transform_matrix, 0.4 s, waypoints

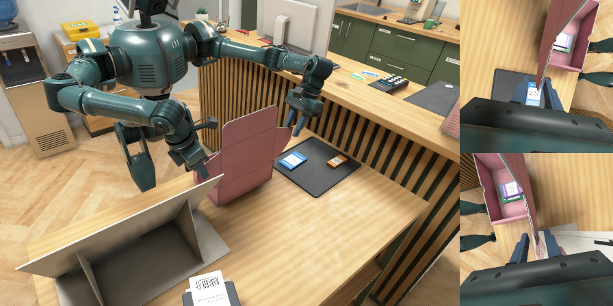R 587 -124 192, 0 35 -94, 100 1 1, 31. L 589 222 195, -1 -35 -93, -100 -2 1, 30. Base. Camera 1109 -414 728, -63 47 -62, 58 81 2
right matrix: -0.012 1.000 0.003 0.587 0.937 0.010 0.350 -0.124 0.350 0.007 -0.937 0.192; gripper: 0.031
left matrix: 0.024 -1.000 -0.005 0.589 -0.935 -0.021 -0.355 0.222 0.355 0.014 -0.935 0.195; gripper: 0.030
base: 0.000 0.000 0.000

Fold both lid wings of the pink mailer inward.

right matrix: -0.012 1.000 0.004 0.587 0.937 0.010 0.349 -0.124 0.349 0.008 -0.937 0.193; gripper: 0.000
left matrix: 0.028 -1.000 -0.003 0.589 -0.934 -0.026 -0.355 0.222 0.355 0.013 -0.935 0.194; gripper: 0.000
